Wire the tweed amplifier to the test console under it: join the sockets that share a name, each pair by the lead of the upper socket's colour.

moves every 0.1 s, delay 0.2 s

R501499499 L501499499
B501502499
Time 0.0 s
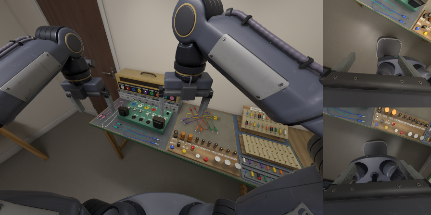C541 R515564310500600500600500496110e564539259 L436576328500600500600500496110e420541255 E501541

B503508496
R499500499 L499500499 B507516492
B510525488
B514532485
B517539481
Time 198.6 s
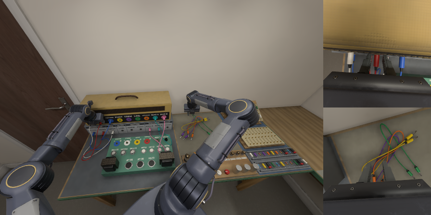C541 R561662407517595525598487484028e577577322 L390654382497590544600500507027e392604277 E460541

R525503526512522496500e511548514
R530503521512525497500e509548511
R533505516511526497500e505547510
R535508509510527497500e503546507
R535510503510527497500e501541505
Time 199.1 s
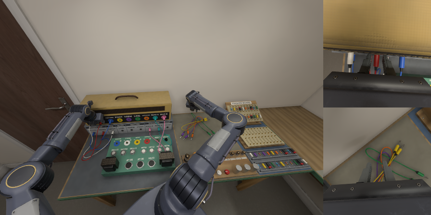C541 R575664421535588532582487444028e584602330 L390654382497590544600500507027e392604277 E460541

R534512498509526497500e500537504
R531512494507524498500e498535502 Le501500501
R528513490506523498500e497532501
R523513489505519497500e497525500
R519512489504516497500e497522499
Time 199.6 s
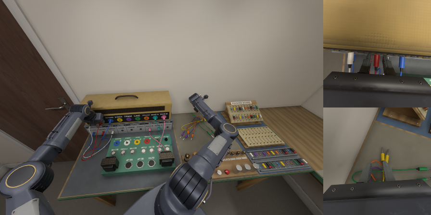C541 R593671421553582523545496411028e585624332 L390653381497590544600500507027e392604277 E460541

R515509490503513498500e497517500
R509505492501508499500e497511501
R505503495500504499500
R501500498
hold
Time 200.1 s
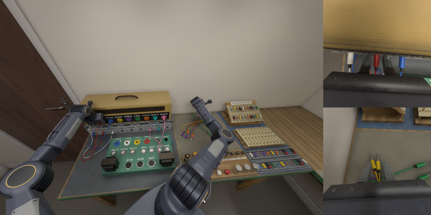C541 R602677416560579513522500402028e584635332 L390654382497590544600500507027e392604277 E460541

hold
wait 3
R499499498
hold
hold
R509504501501499501485e502498499
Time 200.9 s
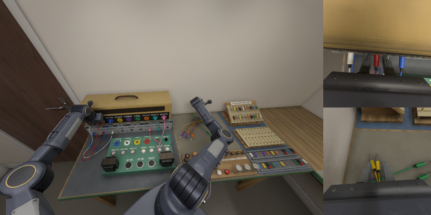C541 R601677416560579513521499402028e584635332 L390654382497590544600500507027e392604277 E460541

R519510503501498501500e504495497
R525514504501498500500
R523515505501498500500
R515519503500498500500
R507520501
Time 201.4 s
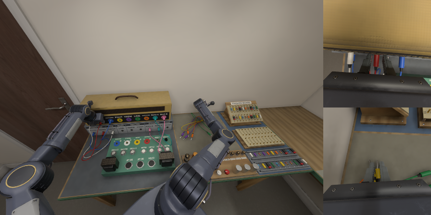C541 R610682418560579515524500403013e585634331 L390654382497590544600500507027e392604277 E460541

R501517499
R500512499501500500523
R500505499
hold
hold
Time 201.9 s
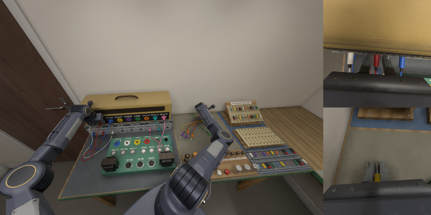C541 R613691418559579516525501403014e584638331 L390654382497590544600500507027e392604277 E460541

hold
hold
R498499499
R493499498
R487499497
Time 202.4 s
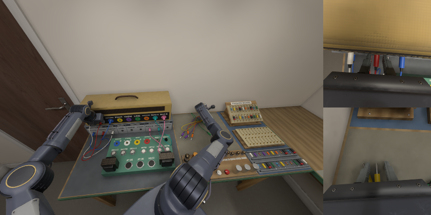C541 R613691418559579516525501403036e584638331 L390654382497590544600500507027e392604277 E460541

R485499496e499505500
R484500495
R485502495
R487503495499500500464
R492504496
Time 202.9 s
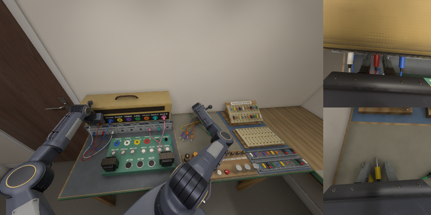C541 R606690417560578516525501403035e584639331 L390654382497590544600500507027e392604277 E460541

hold
hold
hold
hold
R499500499
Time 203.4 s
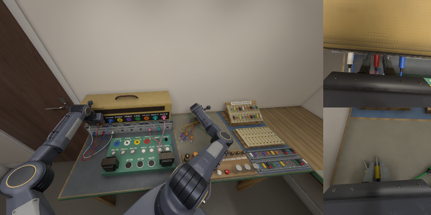C541 R603691417560579516525501403013e584640331 L390654382497590544600500507027e392604277 E460541

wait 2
R506497496
R513495493
R518497492
R515501493
R510502495
R503500498500499500510
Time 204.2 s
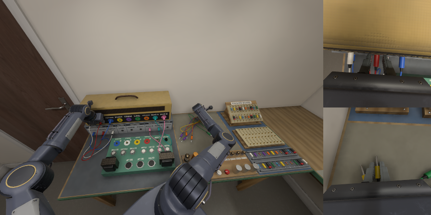C541 R608691415559579516525500403013e586638328 L390654382497590544600500507027e392604277 E460541

hold
hold
hold
hold
hold
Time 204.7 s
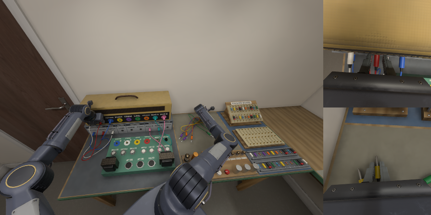C541 R610691414559579516526500403013e587638327 L390654382497590544600500507027e392604277 E460541

R499499499
R495498498e499504499
R491498496
R490499496
R491500496
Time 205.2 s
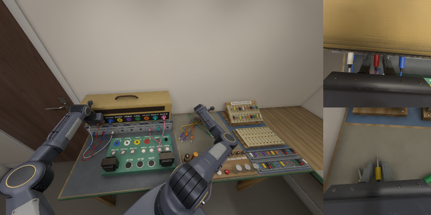C541 R609691413559579516526500403023e587639327 L390654382497590544600500507027e392604277 E460541

R494500497
hold
hold
R500499499500500500477
hold
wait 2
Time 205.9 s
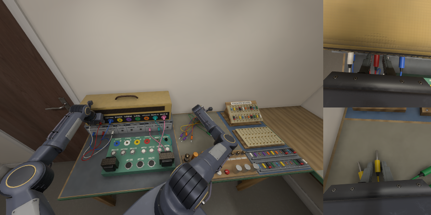C541 R606692412560579516526500403023e587640326 L390654382497590544600500507027e392604277 E460541

hold
hold
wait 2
R497488498 L500489496e496499496
R493475497 L500480489
R490461496e503484501 L497476477502501500500
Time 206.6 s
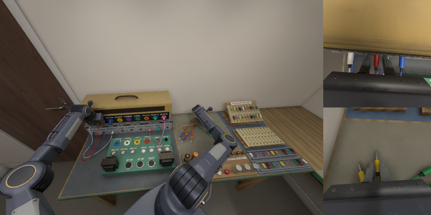C541 R606692412560579516526500403013e587640326 L390654382497590544600500507027e392604277 E460541

R489453496501498500500e504480501 L495477467502502500500
R489447498501495499500e504475501 L490484459502503500500
R492445500500493498500e503474500 L486494454502505500500
R494444502501491498500e503474499 L482499452503506500500
R495446503501490498500 L481499454503507500500
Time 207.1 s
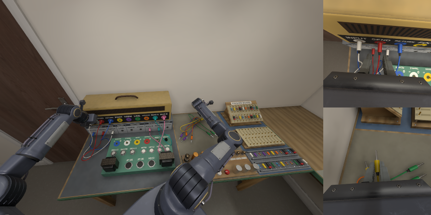C541 R601671411559578519529501404013e590630325 L388643369498588547600500505027e381597263 E460541

R496446504501489497500 L479499455503507499500
R496445505502488497500e501473497 L477500456503507499500e482506451
R495445504502488497500e500476497 L476500456504507499500e485510452
R496445504502488497500e498475497 L476499456504508500500e488510452
R496445504502489498500e497474497 L477498457504508500500e491510455
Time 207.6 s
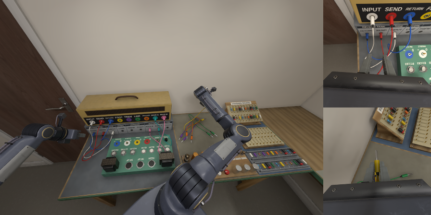C541 R598642414558575532548500412013e592615324 L376644345504585552600500492027e366597236 E460541

R495445504502489498500e496474497 L477499458504507499500e494512456
R494444502503489497500e496475496 L477500459503507499500e496514460
R492444500503489497500e495476496 L480501463503506499500
R491445499503490497500e494476496 L486503474502504499500
R490446498504491496500e493477496 L492505485501503499500
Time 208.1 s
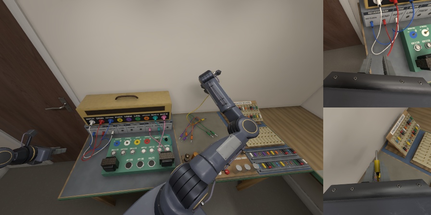C541 R595611417553571547566501425013e590600322 L363643322512581557598500478027e362602211 E460541

R490446497504491496500e492477496 L496503493
R489447495504492497500e491478497
R487446494505493497500e489477498
R486445492506493496500e489477496
R486448491505493496500e489478496
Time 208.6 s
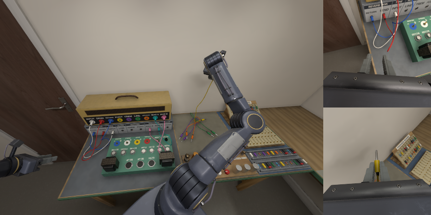C541 R590582416548564560578501437013e586587320 L358644314516580558596500474027e361606203 E460541

R486447491505493496500e487477496
R485446491506494497500e484477497
R485447491506494497500e482478497
R486450491505494497500e482479498
R488455492505495497500
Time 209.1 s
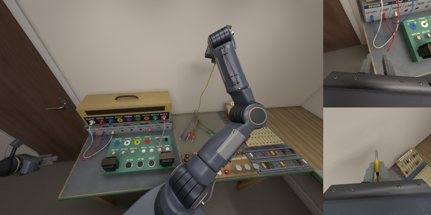C541 R581552412543555572586501448013e579574318 L358645314516580558597500474027e361606204 E460541

R491466494504496498500
R494477495503497499500
R498489497
R500496498
hold
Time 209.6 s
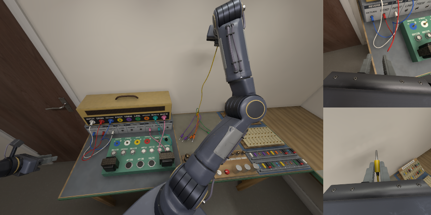C541 R575532409538547579590500456013e571565317 L358645315516580558597500474027e362606204 E460541

hold
hold
hold
R501500499
hold
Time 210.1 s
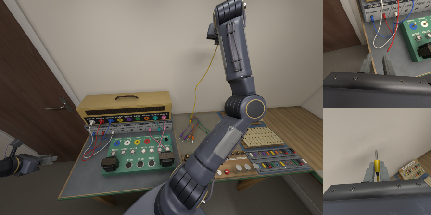C541 R575531409538547580590500456013e570565317 L358645315516580558597500474027e361606204 E460541

R501500498
R501500498
hold
hold
hold
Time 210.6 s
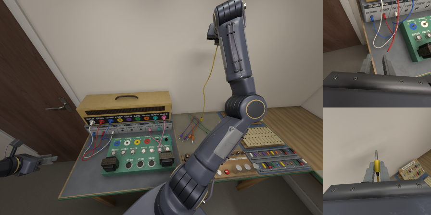C541 R575531409538547580590500456013e571565317 L358645315516580558597500474027e361606204 E460541

hold
hold
hold
hold
hold
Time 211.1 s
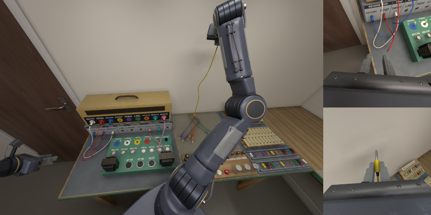C541 R575531409538547580590500456013e571565317 L358645315516580558597500474027e361606204 E460541

hold
hold
hold
hold
hold
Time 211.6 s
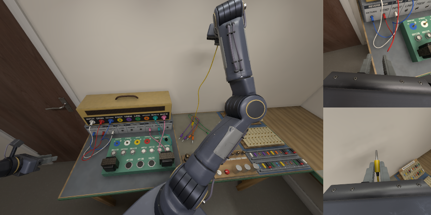C541 R575531409538547580590500456013e571565317 L358645315516580558597500474027e361606204 E460541

hold
hold
hold
hold
hold
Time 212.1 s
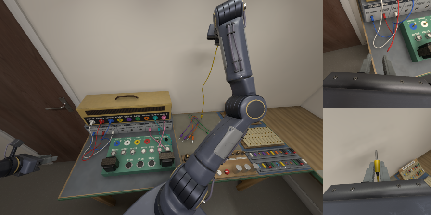C541 R575531409538547580590500456013e571565317 L358645315516580558597500474027e361606204 E460541

hold
hold
hold
hold
hold
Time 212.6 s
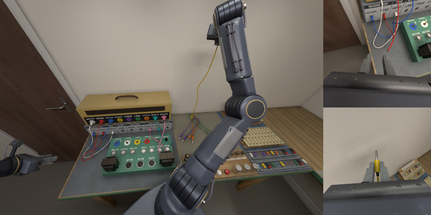C541 R575531409538547580590500456013e571565317 L358645315516580558597500474027e361606204 E460541

hold
hold
hold
hold
hold
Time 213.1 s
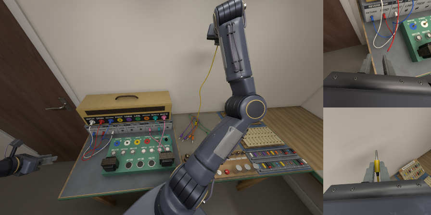C541 R575531409538547580590500456013e571565317 L358645315516580558597500474027e361606204 E460541

hold
hold
hold
hold
hold
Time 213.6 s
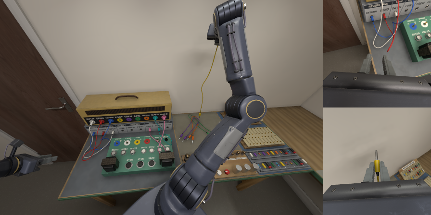C541 R575531409538547580590500456013e571565317 L358645315516580558597500474027e361606204 E460541

hold
hold
hold
hold
hold
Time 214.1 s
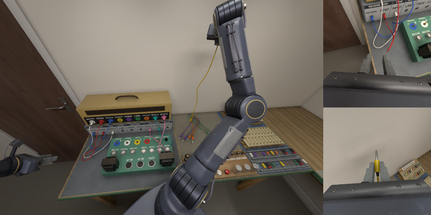C541 R575531409538547580590500456013e571565317 L358645315516580558597500474027e361606204 E460541

hold
hold
hold
hold
hold
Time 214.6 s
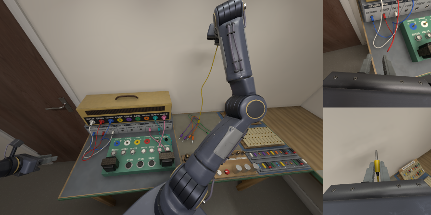C541 R575531409538547580590500456013e571565317 L358645315516580558597500474027e361606204 E460541

hold
hold
hold
hold
hold
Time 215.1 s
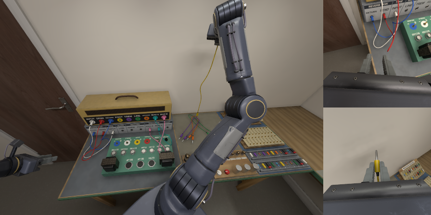C541 R575531409538547580590500456013e571565317 L358645315516580558597500474027e361606204 E460541

hold
hold
hold
hold
hold
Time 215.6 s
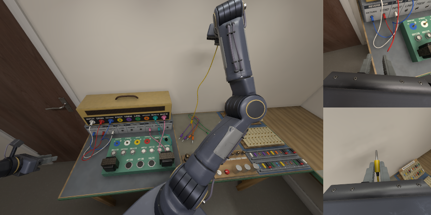C541 R575531409538547580590500456013e571565317 L358645315516580558597500474027e361606204 E460541

hold
hold
hold
hold
hold
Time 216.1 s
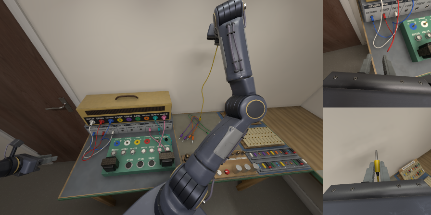C541 R575531409538547580590500456013e571565317 L358645315516580558597500474027e361606204 E460541

hold
hold
hold
hold
hold
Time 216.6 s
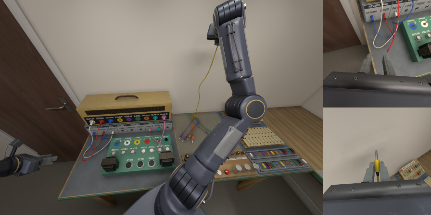C541 R575531409538547580590500456013e571565317 L358645315516580558597500474027e361606204 E460541

hold
hold
hold
hold
hold
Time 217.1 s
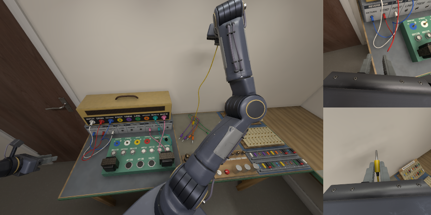C541 R575531409538547580590500456013e571565317 L358645315516580558597500474027e361606204 E460541

hold
hold
hold
hold
hold
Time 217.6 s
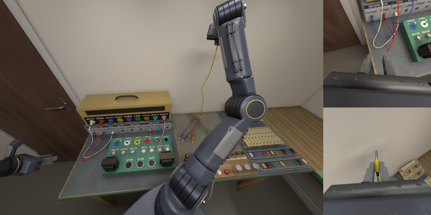C541 R575531409538547580590500456013e571565317 L358645315516580558597500474027e361606204 E460541

hold
hold
hold
hold
hold
